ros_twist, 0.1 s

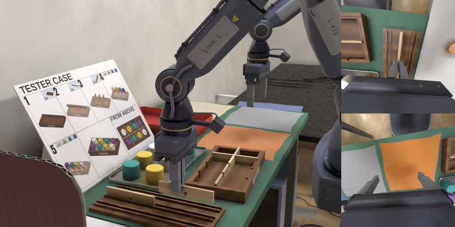R 412 -169 129, 0 0 -100, 0 100 0, 110. L 391 400 74, 0 -1 -100, -8 100 0, 5. Base. Camera -7 1102 472, 48 -83 -28, -87 -50 -2

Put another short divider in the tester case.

right_twist: {linear: {x: 0.000, y: 0.000, z: 0.000}, angular: {x: 0.00, y: 0.00, z: 0.00}}
right_gripper: {position: 0.110}
left_twist: {linear: {x: 0.004, y: -0.153, z: 0.034}, angular: {x: 0.06, y: 0.05, z: 0.08}}
left_gripper: {position: 0.000}
cmd_vel: {linear: {x: 0.000, y: 0.000}, angular: {z: 0.00}}
